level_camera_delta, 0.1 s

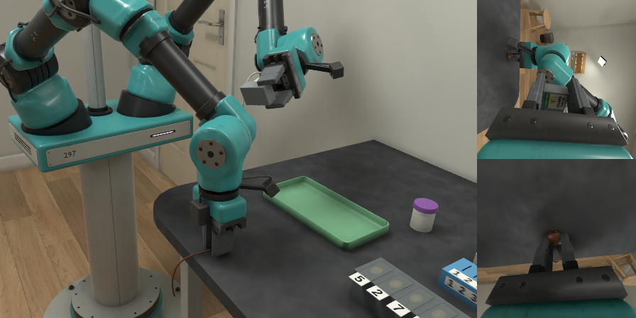R -17 464 677, 1 100 0, 57 -1 -82, 17. L 74 223 831, -38 28 -88, -38 -92 -13, 39. Camera 478, 2 40 92, 100 -4 0

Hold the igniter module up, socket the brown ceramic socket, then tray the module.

R502475504501500499483 L500500500500500500461
